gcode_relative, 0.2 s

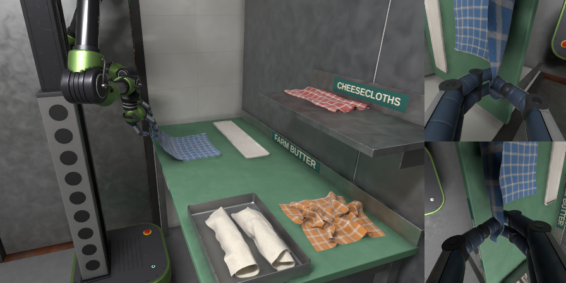R 218 -68 938, 59 0 -81, 81 0 59, 0, tips 0 -2 144, 12 7 146, -12 7 146. L 224 165 938, 59 0 -81, -81 0 -59, 0, tips 0 2 144, 12 -7 146, -12 -7 146. Base. Camera 103 -1269 1393, 28 88 -39, 95 -31 -1

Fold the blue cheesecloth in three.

T1 G91 G1 X-4.5 Y-1.1 Z3.0 A-0.2 B0.7 C0.0 S0.0
T2 G91 G1 X-7.0 Y0.1 Z2.2 A-0.2 B0.7 C0.0 S0.0
